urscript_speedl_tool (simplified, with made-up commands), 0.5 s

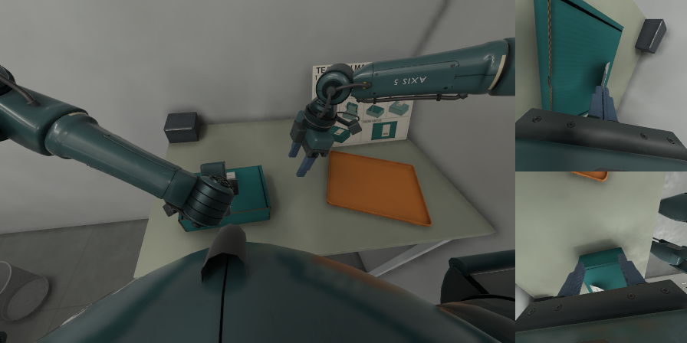R 105 376 349, -20 98 -5, 17 -1 -98, 60. L -96 402 302, -11 71 70, -12 -70 70, 0. Base. Head -7 50. Camera 547, 0 76 65, 100 0 0

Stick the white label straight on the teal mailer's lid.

right: speedl(in_tool([0.000, 0.000, 0.000, 0.00, 0.00, 0.00]), a=5)
right: rq_move(115)
left: speedl(in_tool([0.002, -0.087, 0.042, 0.00, 0.00, 0.00]), a=5)
left: rq_move(227)
set_base([0.000, 0.000, 0.000])
set_head([0.00, 0.00])
